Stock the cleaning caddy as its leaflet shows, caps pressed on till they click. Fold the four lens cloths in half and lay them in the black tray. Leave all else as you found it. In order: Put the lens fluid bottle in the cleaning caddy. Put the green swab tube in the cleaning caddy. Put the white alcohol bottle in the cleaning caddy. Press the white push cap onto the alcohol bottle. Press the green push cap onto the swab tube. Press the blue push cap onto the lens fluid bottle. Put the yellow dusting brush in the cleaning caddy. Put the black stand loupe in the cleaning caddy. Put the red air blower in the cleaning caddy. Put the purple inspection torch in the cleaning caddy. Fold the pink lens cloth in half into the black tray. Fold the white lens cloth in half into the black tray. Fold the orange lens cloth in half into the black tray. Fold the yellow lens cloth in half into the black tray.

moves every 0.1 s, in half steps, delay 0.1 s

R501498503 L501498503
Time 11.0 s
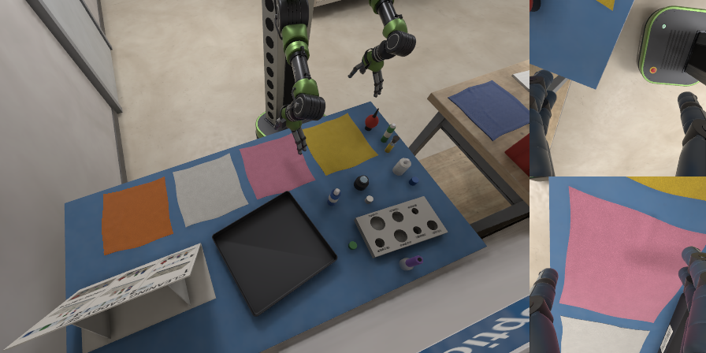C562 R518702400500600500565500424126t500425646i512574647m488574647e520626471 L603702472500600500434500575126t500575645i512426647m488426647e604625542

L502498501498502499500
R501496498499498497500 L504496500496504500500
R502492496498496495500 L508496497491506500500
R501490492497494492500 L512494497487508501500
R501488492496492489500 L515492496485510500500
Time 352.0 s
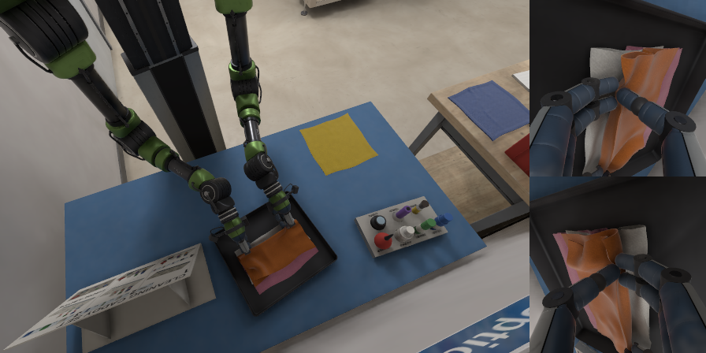C562 R478719298524589461459546579000t500494644i512506646m488507645e387672381 L513719319524589461553454428000t500508643i512492645m488493645e476672439

R494500507511500507500i500507501 L496498507511500507500t500509502i500492502m500492502
R494500509511500507500t500491501i500508501m500507501 L494498507511500507500t500507501i500494501m500493501
R496498509511500507500t500495500 L494498509511500507500t500504500i500496500
R496498509511500507500t500495500i500506500m500505500 L494500507511500507500t500504500i500496500m500495500
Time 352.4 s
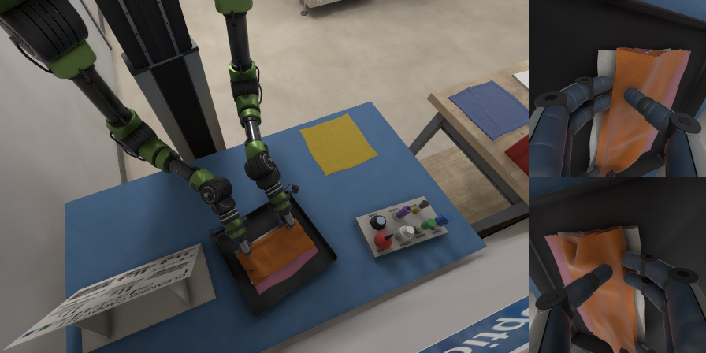C562 R478720299520592467457539582014t500484645i512515647m488515646e388671381 L513719320521592467554461426015t500517645i512485647m488485647e477672437

R496498507511500507500m500504500 L494500507511500507500t500504500i500496500
R496498507511500507500t500496500i500505500m500505500 L494500507511500507500t500504500i500495500m500495500
R496500507511500505500t500497500 L496498507511500507500t500503500m500497500
R497500505507500504500 L497498505
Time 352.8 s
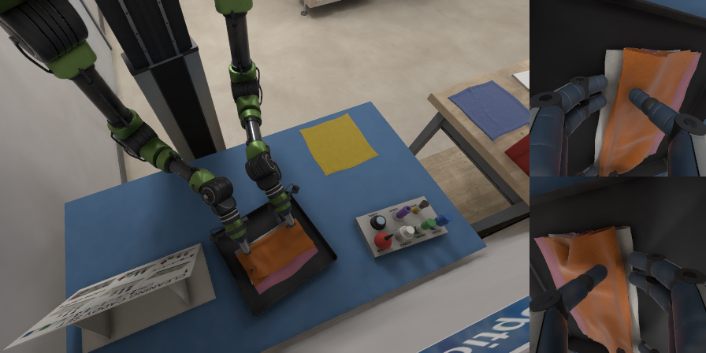C562 R477720300517595473456532584024t500479645i512520647m488520646e389671379 L512720322517595473556468423024t500521645i512480647m488480647e477671435

hold
hold
hold
R500490502502500500500t500497500i500502500m500503500 L500492502502500500500t500503500i500498500m500497500
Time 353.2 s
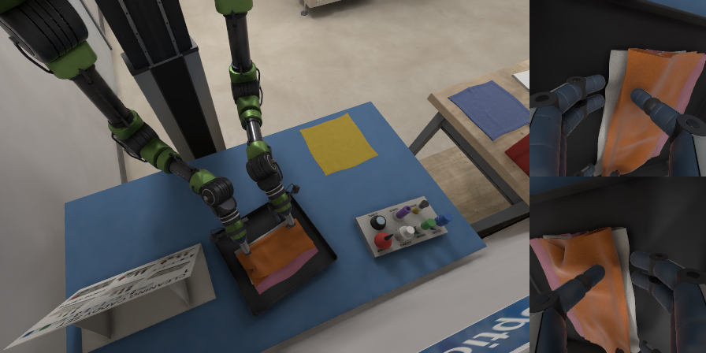C562 R477720300515596475455529585027t500478645i512522647m488521646e390671379 L511720322515596475556471423027t500523645i512478647m488479647e477671435

R498482501503500503500 L500484502504500501500
R498468501507500504500i500502500m500502500 L500470502507500504500t500502500i500498500m500498500
R497460503511500507500t500496500i500504500m500504500 L497460503511500507500t500503500i500496500m500496500
R496454509513500507500t500496500i500505500m500504500 L495454511513500507500t500504500i500495500m500496500
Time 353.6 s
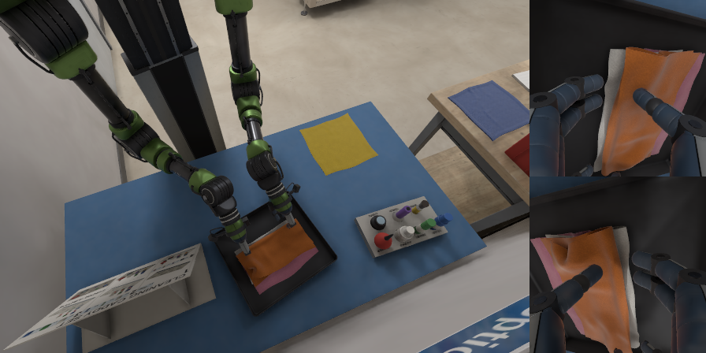C562 R476716301513597478455525586033t500474645i512524647m488524647e391671378 L511716322513597478557475422033t500526646i512476647m488476647e477671433

R489456518515500508500 L489456518515500508500i500496500
R481466536513500507500 L481466534515500508500
R471476550513500507500 L471476550513502507500
R463488565513500507500 L465488565513502507500
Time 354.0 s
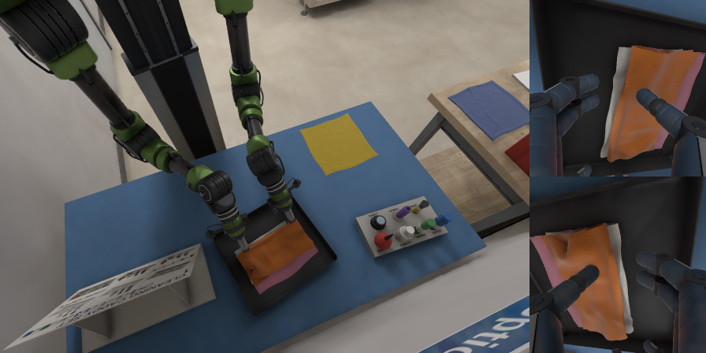C562 R474709306509599486454517587040t500471645i512528647m488528647e391671378 L509710327509599486558484420039t500529646i512472647m488472647e477671433

R459494572513502507500 L459494572513500507500
R458498576512502509500 L459498574513500507500
R458500576512502509500 L458500576513500507500
R457500574513500507500 L459500572513500507500
